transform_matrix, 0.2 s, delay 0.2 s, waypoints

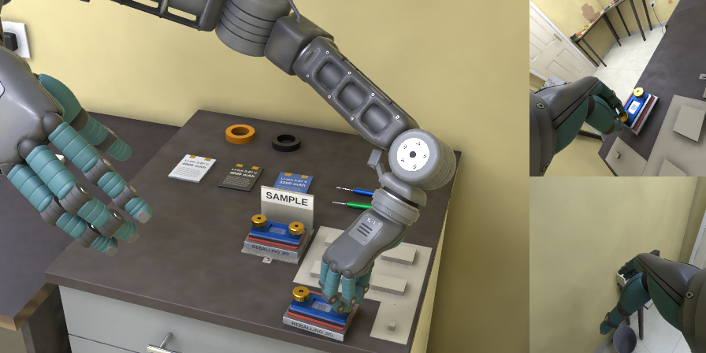R 572 -59 1243, 46 52 -72, 81 -58 10, 96, tips 15 -12 123, 21 106 124, 4 106 125, -13 107 122. L 547 318 854, 0 0 -100, 26 97 0, 12, tips 11 -31 125, 24 -61 126, 6 -56 123, -10 -41 66. Base. Camera 966 -362 1547, -54 65 -53, 77 64 -1
right matrix: 0.371 0.807 0.460 0.572 0.627 -0.583 0.517 -0.059 0.685 0.097 -0.722 1.243; gripper: 0.096; thumb: 0.015 -0.012 0.123; index: 0.021 0.106 0.124; middle: 0.004 0.106 0.125; ring: -0.013 0.107 0.122
left matrix: -0.966 0.258 0.000 0.547 0.258 0.966 -0.003 0.318 -0.001 -0.003 -1.000 0.854; gripper: 0.012; thumb: 0.011 -0.031 0.125; index: 0.024 -0.061 0.126; middle: 0.006 -0.056 0.123; ring: -0.010 -0.041 0.066
base: 0.000 0.000 0.000

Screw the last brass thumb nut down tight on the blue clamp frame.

right matrix: 0.372 0.807 0.459 0.571 0.627 -0.583 0.517 -0.060 0.684 0.096 -0.723 1.243
left matrix: -0.880 0.476 -0.007 0.543 0.476 0.880 0.008 0.317 0.010 0.004 -1.000 0.844; gripper: 0.017; thumb: 0.014 -0.034 0.124; index: 0.023 -0.056 0.124; middle: 0.007 -0.076 0.131
base: 0.000 -0.001 0.000
